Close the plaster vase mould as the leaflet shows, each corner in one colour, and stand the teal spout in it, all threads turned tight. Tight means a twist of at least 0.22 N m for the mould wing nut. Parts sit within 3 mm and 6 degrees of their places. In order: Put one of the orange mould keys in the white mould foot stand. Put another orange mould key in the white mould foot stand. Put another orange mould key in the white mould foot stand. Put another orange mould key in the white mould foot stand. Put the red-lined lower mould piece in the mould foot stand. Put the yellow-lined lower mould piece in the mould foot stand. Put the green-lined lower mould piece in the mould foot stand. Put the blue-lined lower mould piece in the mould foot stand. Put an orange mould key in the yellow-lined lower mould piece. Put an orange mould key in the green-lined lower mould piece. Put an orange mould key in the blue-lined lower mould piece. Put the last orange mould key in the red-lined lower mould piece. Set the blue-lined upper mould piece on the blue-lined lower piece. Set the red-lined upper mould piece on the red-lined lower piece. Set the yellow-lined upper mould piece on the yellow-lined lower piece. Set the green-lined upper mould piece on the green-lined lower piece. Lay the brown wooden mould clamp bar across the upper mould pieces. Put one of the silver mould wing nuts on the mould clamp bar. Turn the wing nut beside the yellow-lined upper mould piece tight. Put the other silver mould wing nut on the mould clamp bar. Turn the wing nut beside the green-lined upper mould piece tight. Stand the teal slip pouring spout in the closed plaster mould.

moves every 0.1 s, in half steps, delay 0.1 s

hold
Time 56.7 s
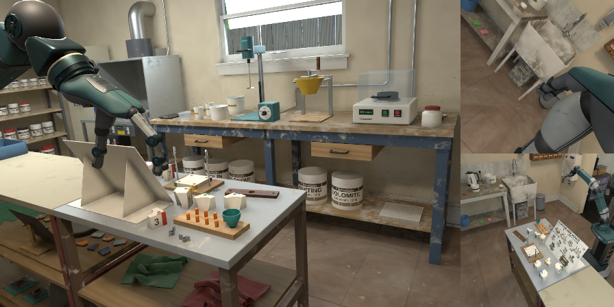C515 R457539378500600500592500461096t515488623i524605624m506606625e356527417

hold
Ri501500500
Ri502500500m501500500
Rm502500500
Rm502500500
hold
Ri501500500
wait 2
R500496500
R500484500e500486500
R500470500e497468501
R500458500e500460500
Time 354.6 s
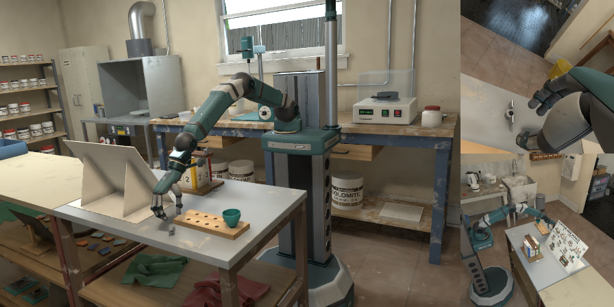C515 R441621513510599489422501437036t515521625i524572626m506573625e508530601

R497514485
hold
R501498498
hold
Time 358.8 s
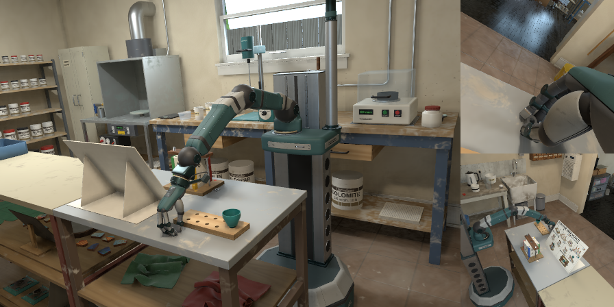C515 R444631506509599489425500434010t516534625i524559626m506560626e508541596

Rt500505498i499496498m500498499
Rt501510497i499495498m500497498
Rt502514496i499494498m499496498
hold
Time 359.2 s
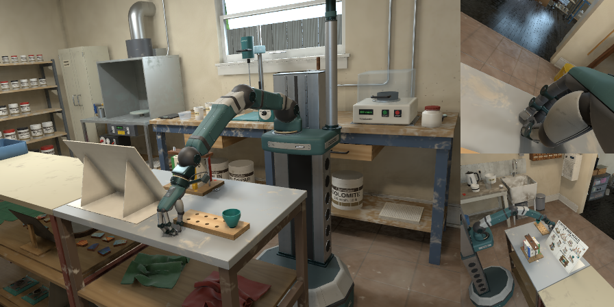C515 R444631506509599489425500434009t515534625i524556626m507559625e508541596

Rm499495498
hold
hold
R501490503
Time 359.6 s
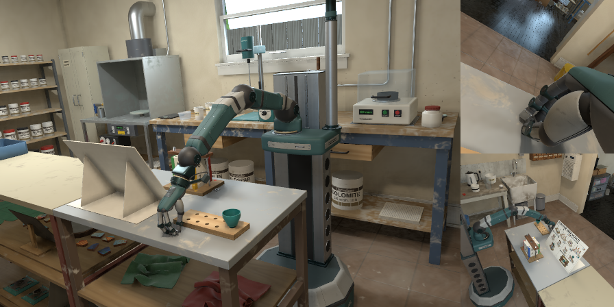C515 R445631506509599489425500434007t515535624i524556626m506559625e508541596

R500474509
R498458529500504500500
R496450553500506500500
R493446576501508498500
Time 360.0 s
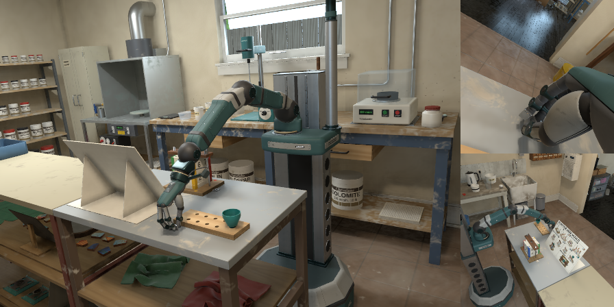C515 R444626509509599489424500435007t515535624i524556626m506559625e509535598

R492444589501510498500
R493444596501512498500
R492448598501512498500
R488452601503512499500
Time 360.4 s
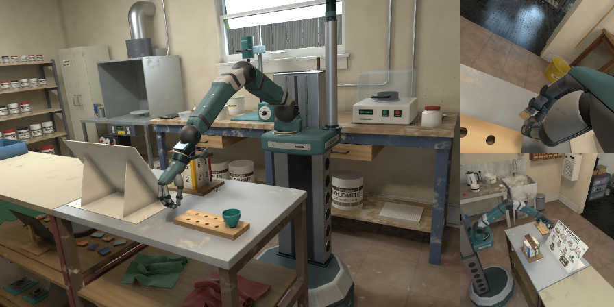C515 R443614527508599488420500440007t515535624i524556626m506559625e511517609

R488456601504514497500
R487458602501514498500
R488462605501516498500
R487466607502516496500
